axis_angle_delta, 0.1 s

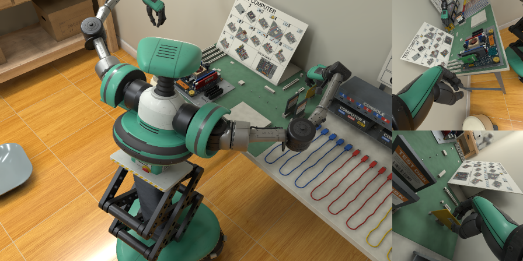R 657 -386 926, 40 -5 -91, 24 97 5, 15, tips 15 32 124, 24 62 125, 6 62 125, -10 40 66, -21 40 59. L 544 403 1023, 0 1 -100, -26 97 1, 6, tips 15 -37 125, 23 -57 126, 6 -57 125, -10 -40 66, -21 -39 60. Base. Camera -629 -651 1964, 55 39 -74, 57 -82 -1

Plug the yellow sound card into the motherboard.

right position: 0.0 0.0 0.0; gripper: 0.6; thumb: 0.0 0.4 0.0; index: 0.0 -0.6 0.0; middle: 0.0 -0.5 0.0; ring: 0.0 0.0 0.0; little: 0.0 0.0 -0.1
left position: 0.0 0.0 0.0; gripper: 0.6; thumb: 0.0 0.0 0.0; middle: 0.0 -0.1 0.1; ring: 0.0 0.0 0.0; little: 0.0 0.0 0.0
base: 0.0 0.0 0.0
